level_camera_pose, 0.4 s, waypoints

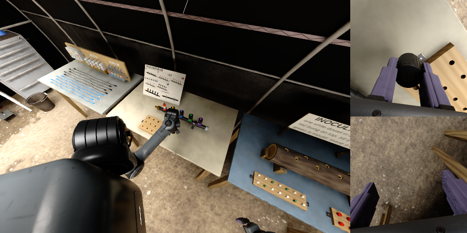R 342 794 -141, 0 100 0, -29 0 96, 94. L -15 793 429, 0 100 0, -99 0 -16, 34. Base. Head 73 55. Camera 1720, 0 82 58, 100 0 0
R586699215500600500471500596094 L496698357500600500401500484034 B500500500 E500500

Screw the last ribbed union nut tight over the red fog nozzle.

L492687371500600500444500417028 E499500
